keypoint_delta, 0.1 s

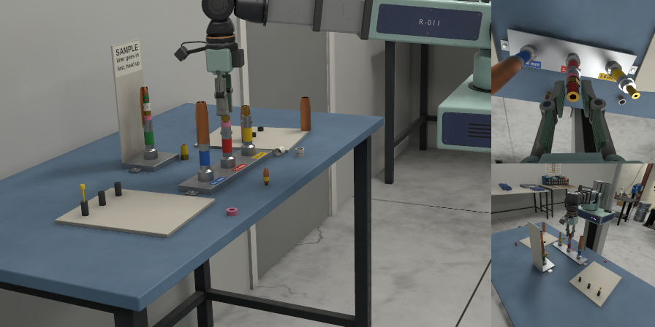R -65 395 1718, 0 100 0, 24 0 97, 23. Camera 1388, -1 29 96, 100 5 0

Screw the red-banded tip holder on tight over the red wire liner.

R500500500504500515496500486
